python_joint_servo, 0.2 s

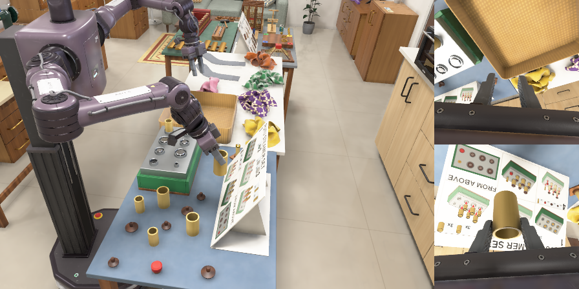R joints 101 68 -102 107 -59 -8 111, 570 -284 279, 48 14 -86, -28 96 0, 44. L joints 123 70 -117 110 -74 12 90, 483 306 307, 20 -17 -96, 66 76 0, 36. Torso joints 800. Base. Camera 537 -1143 937, 2 81 -58, 100 -1 3
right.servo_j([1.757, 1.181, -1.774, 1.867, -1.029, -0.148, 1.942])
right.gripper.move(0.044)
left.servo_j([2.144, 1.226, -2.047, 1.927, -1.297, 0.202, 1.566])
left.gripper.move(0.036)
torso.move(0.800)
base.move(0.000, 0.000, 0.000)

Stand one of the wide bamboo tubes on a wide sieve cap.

right.servo_j([1.721, 1.124, -1.757, 1.944, -1.019, -0.183, 1.984])
right.gripper.move(0.034)
